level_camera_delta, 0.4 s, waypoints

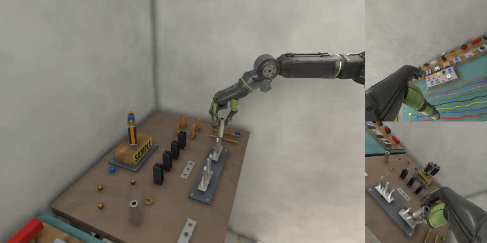R 148 374 622, -3 100 -2, -99 -3 12, 12, tips 16 32 124, 25 59 126, 6 59 125, -10 43 56, -22 42 51. L -135 165 -165, 0 100 0, 99 0 -14, 96, tips 15 12 123, 21 -106 124, 4 -106 125, -13 -107 122, -28 -104 102. Base. Camera 547, 2 52 85, 100 -3 0

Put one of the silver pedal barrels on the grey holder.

R500534500500500500489t502520493i496488495m500491496r500500500l500500500 L500500500 B500500500
